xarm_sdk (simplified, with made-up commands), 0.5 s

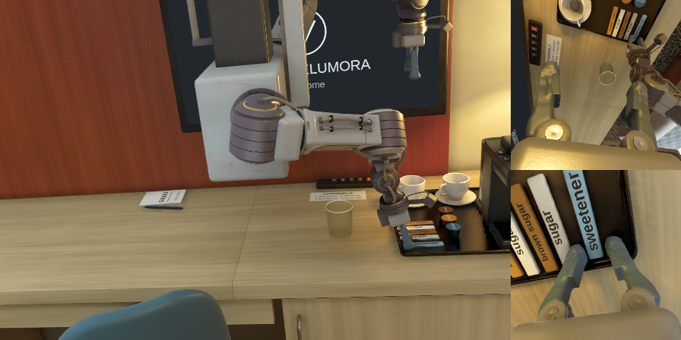R 334 80 24, 29 0 -96, 0 -100 0, 21. L 371 252 404, 0 0 -100, 0 -100 0, 72. Base. Camera 167 -1073 708, -15 91 -38, 99 12 -11
right.set_servo_cartesian([334.2, 79.7, 24.4, 179.9, -16.9, 0.2])
right.set_gripper_position(252)
left.set_servo_cartesian([371.3, 251.6, 404.4, -180.0, 0.0, 0.0])
left.set_gripper_position(850)
base.move(0.0, 0.0, 0.0)

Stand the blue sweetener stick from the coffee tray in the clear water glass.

right.set_servo_cartesian([334.0, 80.0, 17.6, 180.2, -17.3, 0.1])
right.set_gripper_position(131)
left.set_servo_cartesian([371.3, 251.7, 404.3, -180.0, 0.0, 0.0])
base.move(-0.3, 0.0, 0.0)
